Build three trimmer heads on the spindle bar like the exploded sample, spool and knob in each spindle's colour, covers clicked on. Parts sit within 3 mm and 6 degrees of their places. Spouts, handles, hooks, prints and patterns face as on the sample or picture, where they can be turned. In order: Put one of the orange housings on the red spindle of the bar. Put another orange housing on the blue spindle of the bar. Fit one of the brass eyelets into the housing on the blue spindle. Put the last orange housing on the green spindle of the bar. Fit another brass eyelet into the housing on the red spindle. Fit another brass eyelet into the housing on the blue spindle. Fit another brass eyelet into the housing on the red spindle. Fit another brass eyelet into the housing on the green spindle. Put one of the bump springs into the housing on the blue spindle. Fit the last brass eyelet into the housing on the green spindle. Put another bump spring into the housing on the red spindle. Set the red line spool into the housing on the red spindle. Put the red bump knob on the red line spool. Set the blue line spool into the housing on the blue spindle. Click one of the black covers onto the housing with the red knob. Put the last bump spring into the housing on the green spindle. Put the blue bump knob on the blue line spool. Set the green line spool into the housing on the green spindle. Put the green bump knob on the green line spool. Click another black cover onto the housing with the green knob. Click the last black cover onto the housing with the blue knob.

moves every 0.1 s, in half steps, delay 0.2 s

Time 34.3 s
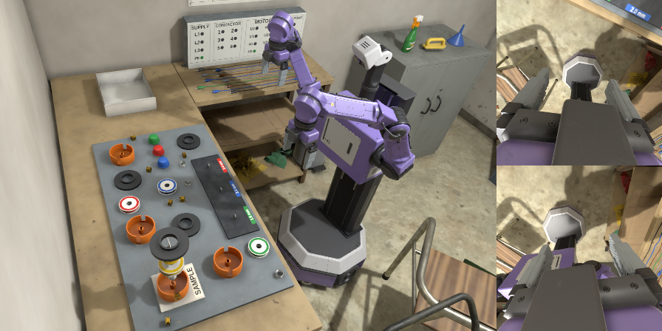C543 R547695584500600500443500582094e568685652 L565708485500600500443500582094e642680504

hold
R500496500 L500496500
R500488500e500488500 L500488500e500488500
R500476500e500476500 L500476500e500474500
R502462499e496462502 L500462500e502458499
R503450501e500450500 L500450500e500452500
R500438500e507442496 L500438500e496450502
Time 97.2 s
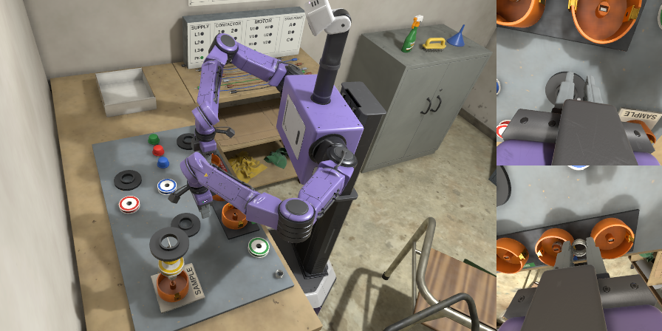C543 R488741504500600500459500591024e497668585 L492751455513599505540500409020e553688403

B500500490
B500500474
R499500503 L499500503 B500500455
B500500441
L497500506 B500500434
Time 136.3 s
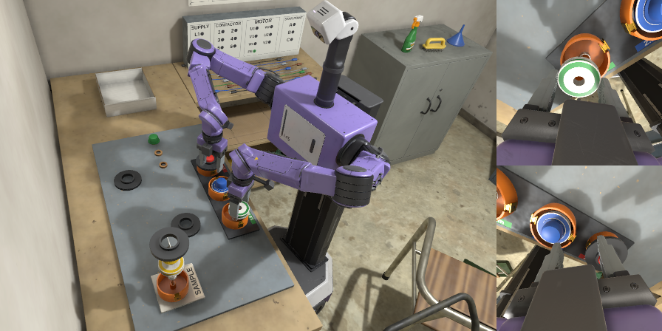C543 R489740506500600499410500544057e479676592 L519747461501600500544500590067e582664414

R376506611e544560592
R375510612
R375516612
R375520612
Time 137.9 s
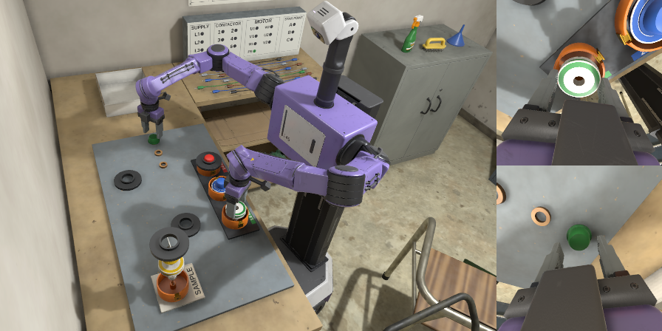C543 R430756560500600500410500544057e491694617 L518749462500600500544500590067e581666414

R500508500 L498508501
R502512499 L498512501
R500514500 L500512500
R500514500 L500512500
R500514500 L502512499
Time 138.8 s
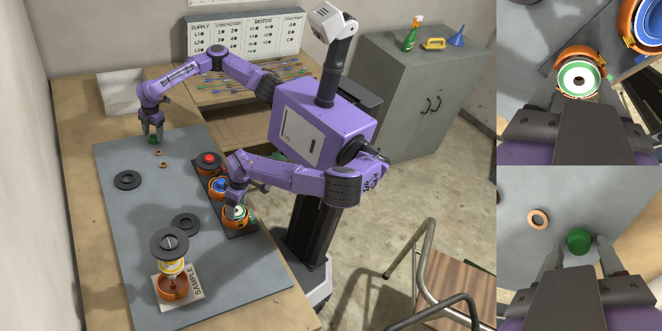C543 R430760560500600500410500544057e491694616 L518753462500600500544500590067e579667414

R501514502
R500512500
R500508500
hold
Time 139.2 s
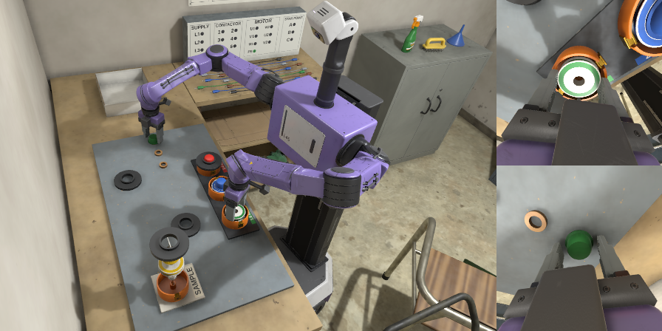C543 R430762560500600500410500544057e491694616 L518754462500600500544500590067e579667414

hold
hold
R500498500500500500460
R500500500500500500460
R500500500500500500460
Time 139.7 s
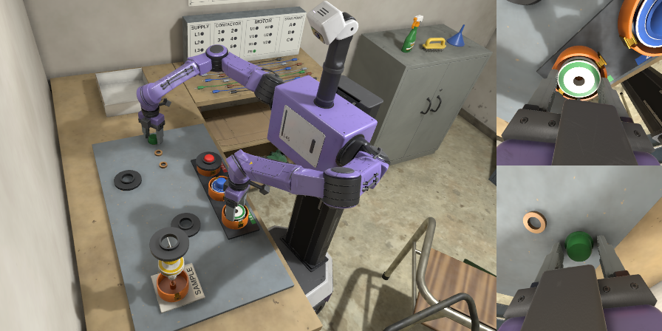C543 R430763560500600500410500544057e491694616 L518754462500600500544500590067e579667414

R500500500500500500490
R502500499500500500490
R502500499500500500490
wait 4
R500484500 L500500500500500500510
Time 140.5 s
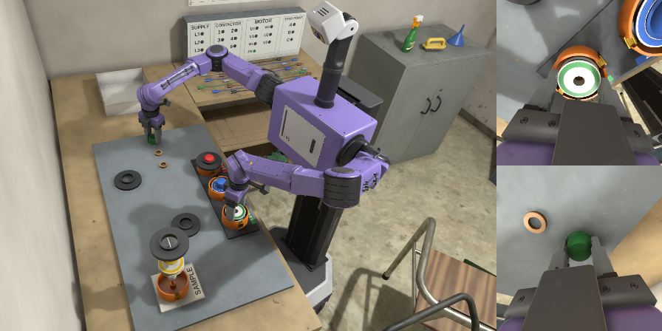C543 R430763560500600500410500544038e491694616 L518754462500600500544500590067e579667414

R504466498
R517440481
R538424461 L502498499
R563424431 L501484497
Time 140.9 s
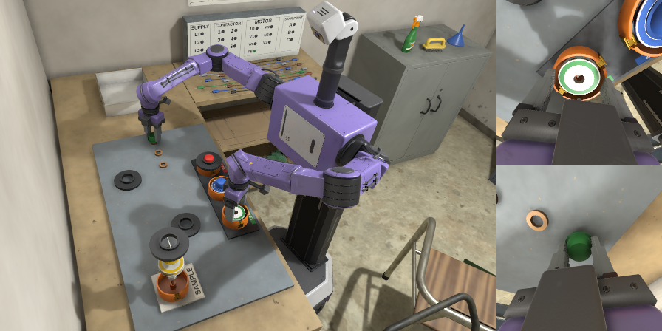C543 R431758559500600500410500544038e491694617 L518754462500600500544500590077e579667414

R583434406500500500500 L501468490
R599450390 L499448462e532486484
R607460384e471472464 L498438426e551490472
R610468380 L496442386e564500463
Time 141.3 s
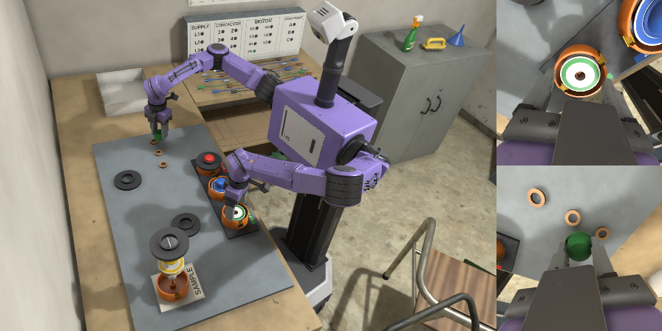C543 R444746545499600500410499544038e490691615 L518749460500600500544500590077e582665414

R611476377 L496454361e566510462
R609480378 L497470346
R610484380 L496480344
R610488380 L495490343
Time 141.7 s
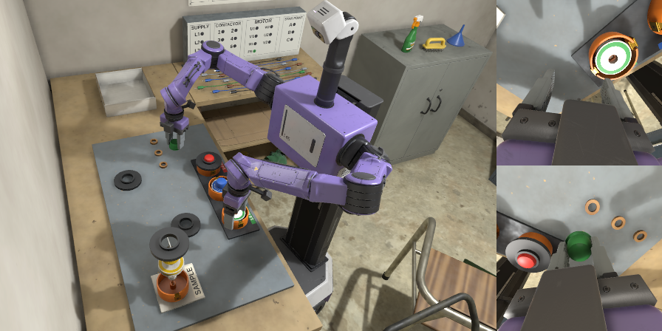C543 R462741524499600500410499544038e483684605 L517740438500600501544500590077e593667407

R612492379e467446386 L496496344e529530477
R612494379e472450374 L498502355e518532483
R611496377e481456366 L498506371e508530486
R611498377e493460358 L498508405
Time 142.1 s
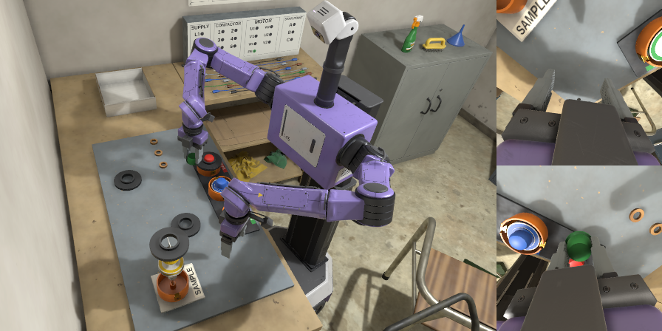C543 R484739500499600501410499544038e477674586 L517739408500600501544499590077e599671403

R612502379e505466351 L497506437
R612506379e517474349 L499502469
R611512382e528484352
R603518388e536494362
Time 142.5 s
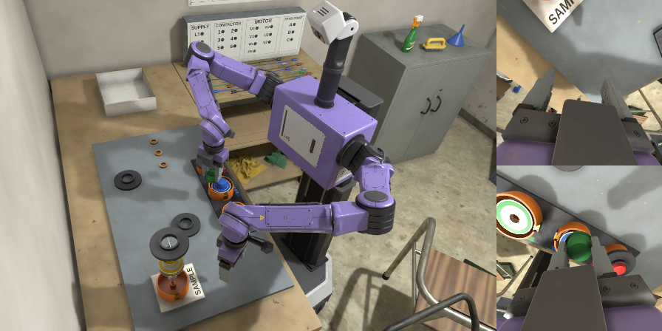C543 R500739482499600501410499544038e477667560 L516740397500600501544500590077e599674402

R590524402e537504381
R563530431e527512417
R535530460
R515522485
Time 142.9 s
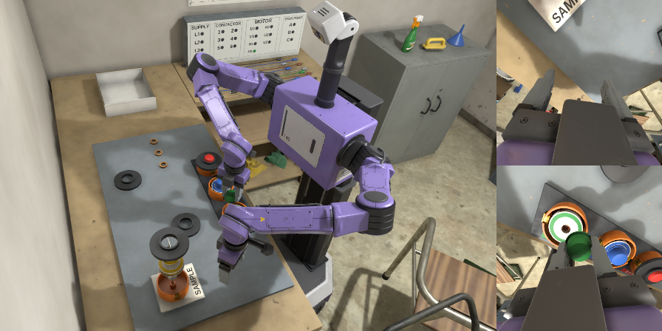C543 R516743464499600501410499544038e483667538 L516740397500600500544500590077e599674402

R504512495
hold
L500500500
hold
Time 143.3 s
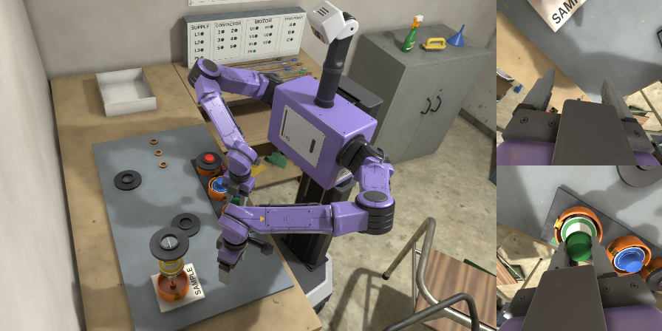C543 R518746462500600500410500544038e484668536 L516740397500600500544500590077e599674402

hold
R500504500
R500508500
R500512500
R500514500
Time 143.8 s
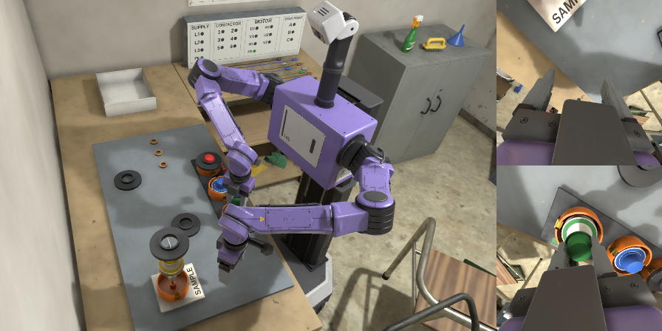C543 R518746462500600500410500544038e484669536 L516740397500600500544500590077e599674402

R500514500
R500514500
R500512500
R500512500
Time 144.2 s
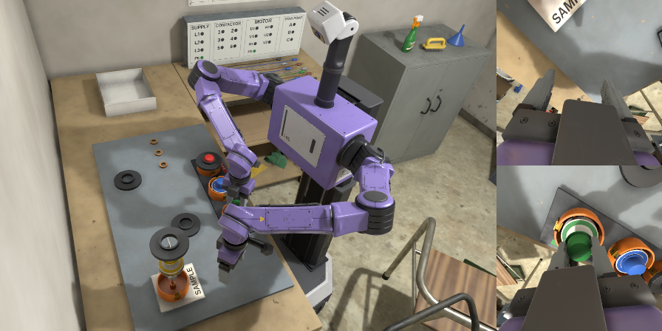C543 R518748462500600500410500544038e484670535 L516740397500600500544500590077e599674402

R500512500
R500512500
R500512500
R500512500
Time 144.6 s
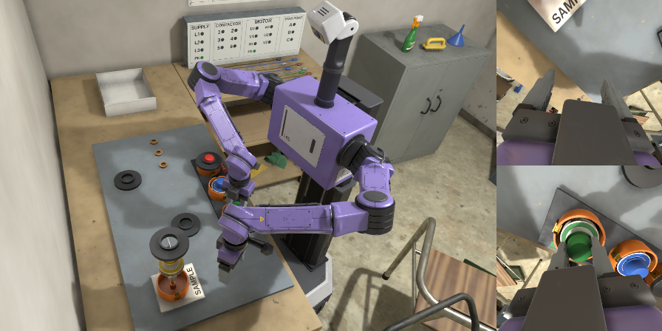C543 R518751462500600500410500544038e484671534 L516740397500600500544500590077e599674402

R500512500e496512497
R500510500
R500506500
hold
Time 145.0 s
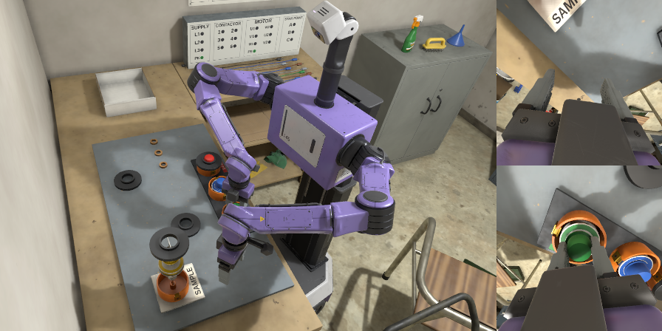C543 R518753462500600500410500544038e483672534 L516740397500600500544500590077e599674402

hold
hold
R501500502500500500512 L495500507500500500491
R501498502 L488502516
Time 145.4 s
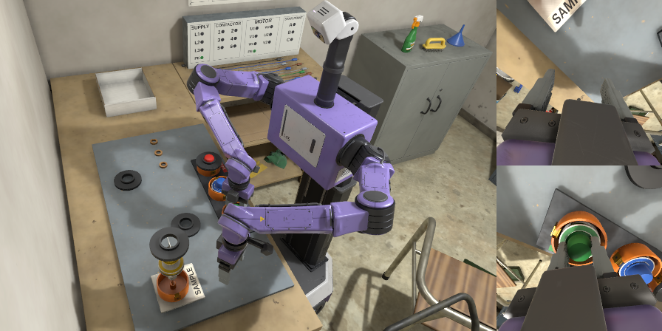C543 R518753462500600500410500544038e483672534 L516740397500600500544500590077e599674402

R500484500 L477502533500500500509
R498468501 L467504548
R490450503 L454504566
R478442510e495478528 L444506581500500500491e441496526
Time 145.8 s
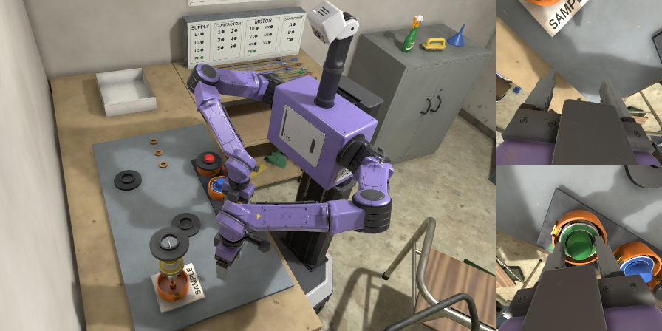C543 R518751462500600500410500544050e483671534 L513741402500600500544500590077e596673403

R442448523e482488551 L437506592e433500532
R404462537500500500518e471500571 L433508594e429502537
R370478551e466510587 L431510595e427502542
R355486557e468518591 L433514594e428504547
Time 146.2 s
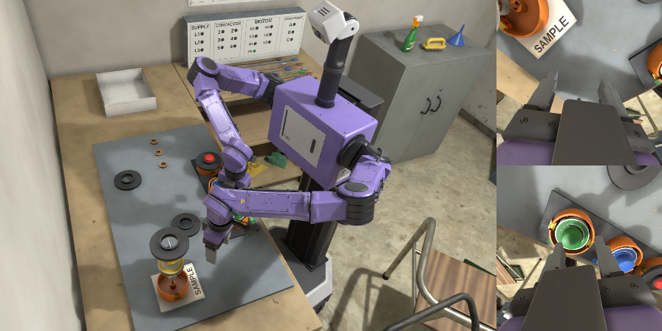C543 R510742465500600500410500544055e481668542 L503742416500600500544500590068e585673408

R350496560e470524587 L434518596e429508553
R350500560e477528579 L436520595e428514556
R350506560e483530569 L437524592e429522557
R349510558e486530558 L437530589
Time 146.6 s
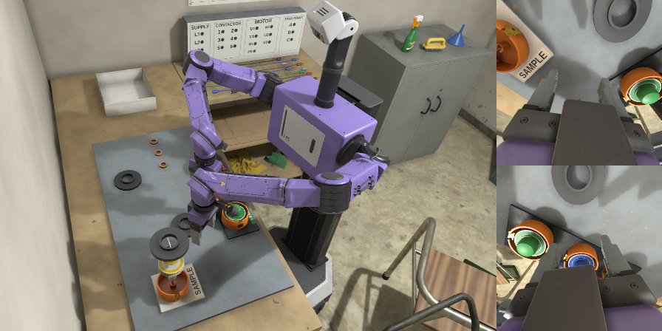C543 R484741475500600499410500544068e476672558 L491745433500600500544500590068e571674418

R349514558e489532547 L442538585
R349518558e492532539 L447546575
R352522559e492532523 L460554556
R353526556e493532513 L475552537
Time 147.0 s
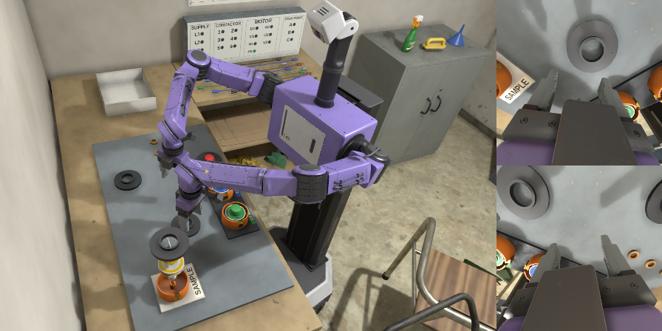C543 R454743487500600499410501544068e473678568 L479752450501600500544500590068e560680429

R355532555e493536499 L487544518
R358542553e492538486 L495530507
R373552547e494540476 L498516501
R396560539e493540467
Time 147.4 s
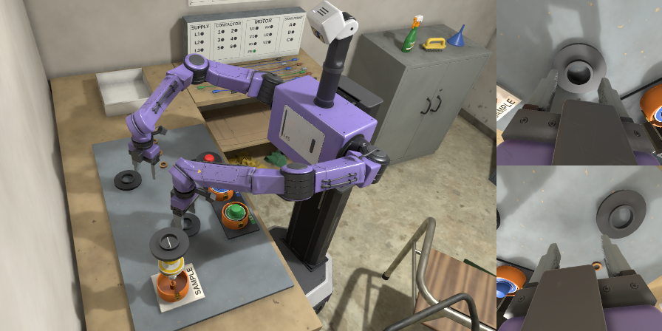C543 R431748496501600500410501544068e472684569 L477759454500600500544500590068e556685433

R434558525e496536477
R466548512
R489528501
L502500499
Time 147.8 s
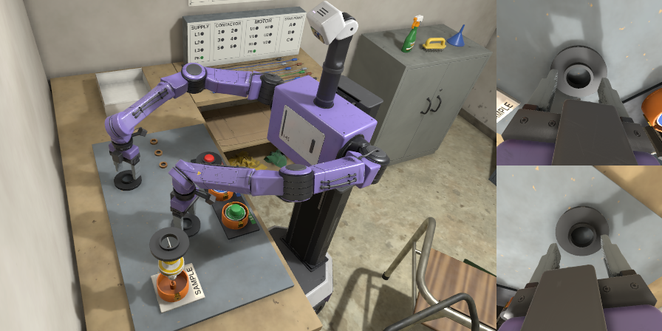C543 R417758502501600500410501544068e472690564 L476760454500600500544500590068e556685433

hold
hold
hold
hold
hold
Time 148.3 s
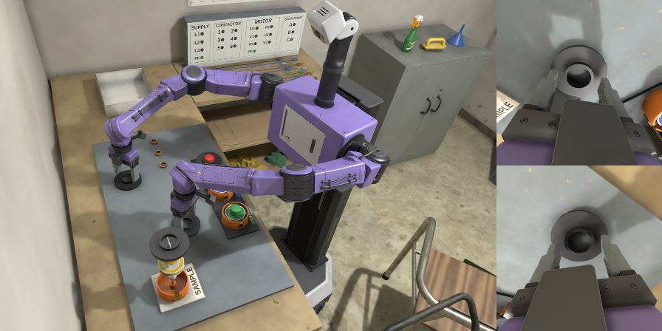C543 R417760502500600500410500544068e472691564 L477760453500600500544500590068e556685433

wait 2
R501502497 L500502500
R499506498 L500508500
R499510498 L500512500
R500512500 L500512500
R500512500 L500510500
R501510502 L502510499
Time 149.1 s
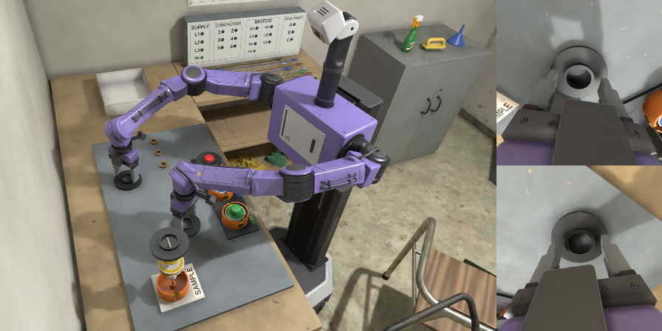C543 R417761501500600500410500544068e472691564 L477761453500600500544500590068e556686434

R501510502 L502510499
R500510500 L502510499
R500508500 L500508500
hold
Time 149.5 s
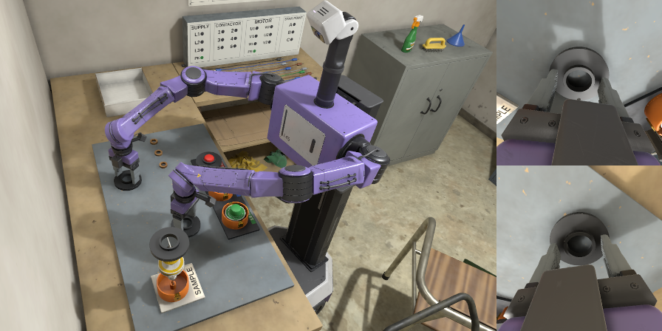C543 R417763501500600500410500544068e471692564 L477763453500600500544500590068e556687434

hold
hold
R502500499500500500460 L500500500500500500460
R502500499500500500460 L500500500500500500460
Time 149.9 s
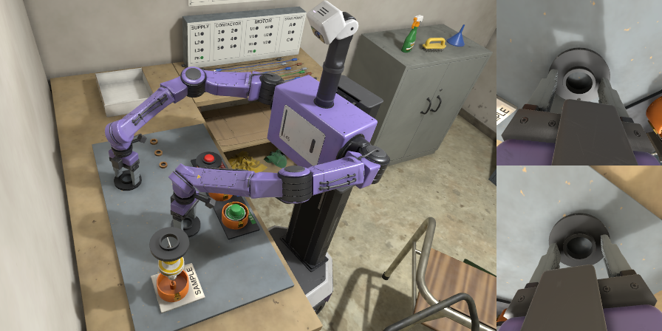C543 R417764501500600500410500544068e471692563 L477764453500600500544500590068e555687434

R500500500502500499460 L500500500500500500460
R500500500502500499490 L500500500500500500490
R500500500500500500490 L500500500500500500490
R500500500500500500490 L500500500500500500490
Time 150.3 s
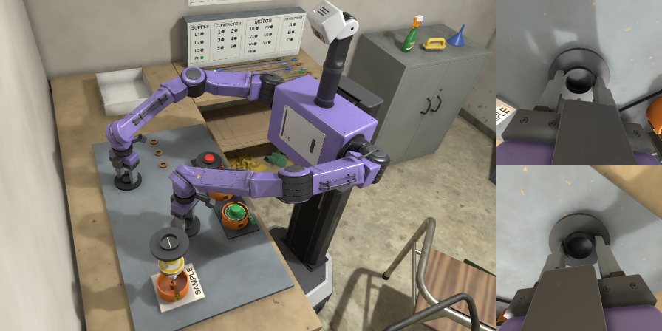C543 R417763501500600500410500544050e471692563 L477764453500600500544500590050e555687434

hold
hold
hold
hold
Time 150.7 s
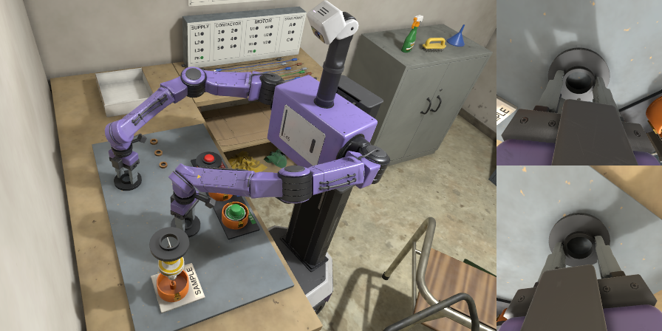C543 R417764501500600500410500544050e471692563 L477764453500600500544500590050e555687434

hold
L502484499
L505466502
L523436505
L547416511
L582410516e560418447
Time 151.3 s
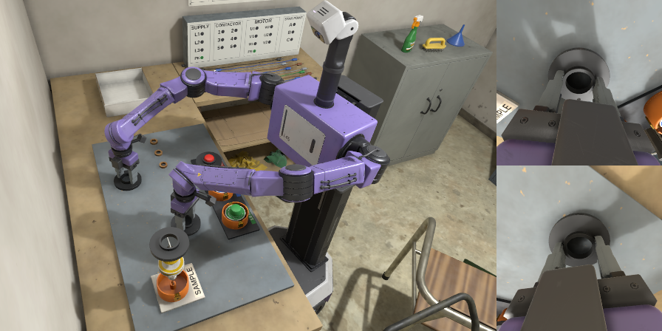C543 R417764501500600500410500544050e472692563 L479757454500600500544500590050e557684433

L613418522e576416440
L636438528e589424437
L644454530e589434446
L635478530e581450456
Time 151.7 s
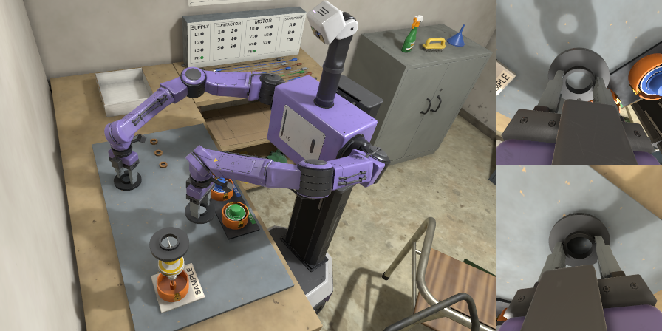C543 R417764501500600500410500544050e472693563 L495745457499600500544501590050e569669423

L617494527e566466466
L581512519e540484478
R500500500 L549520510e520498487
L521518505
